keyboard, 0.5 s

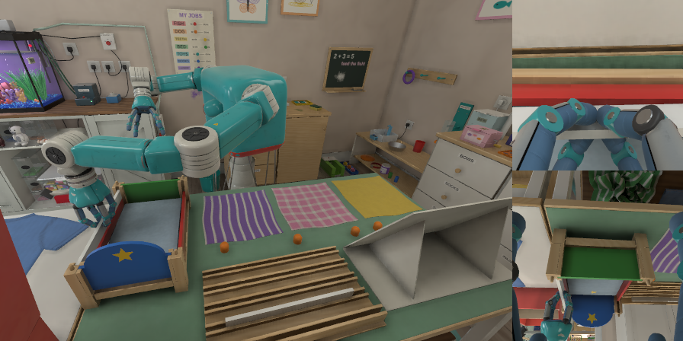R -410 321 852, 17 83 -53, 85 -40 -35, 126, tips 0 -73 123, 72 0 123, 0 72 123, -72 0 123. L -403 442 476, 5 100 0, -84 4 54, 7, tips 0 8 122, 10 0 123, 0 -12 122, -12 0 122. Base. Camera 546, 1 50 87, 100 -3 0

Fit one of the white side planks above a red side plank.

L> a1 f11 x7 middle 0 0 -1
